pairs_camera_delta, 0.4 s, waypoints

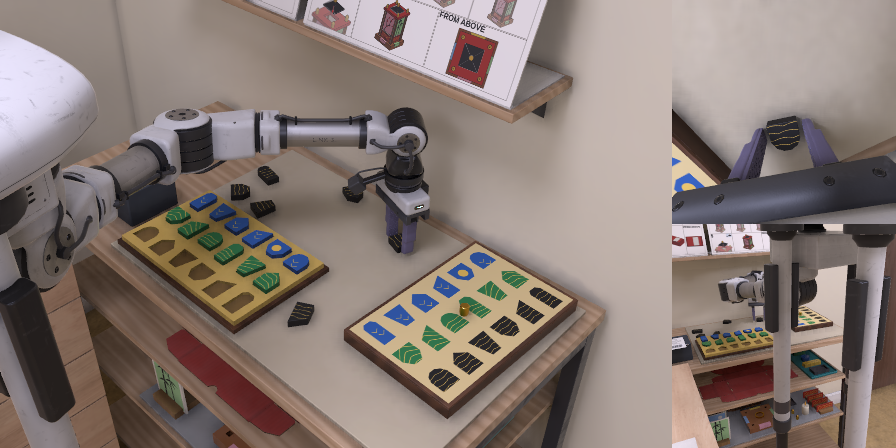R 117 25 1440, 0 79 61, -44 -55 71, 46. Base. Camera 1722, 1 -79 -61

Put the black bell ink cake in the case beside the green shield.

position x=+0 y=-1 z=-1 rotation rx=+0.0 ry=+0.1 rz=+0.3 grip=-18 | base forward=+0 left=+0 turn_left=+0.0
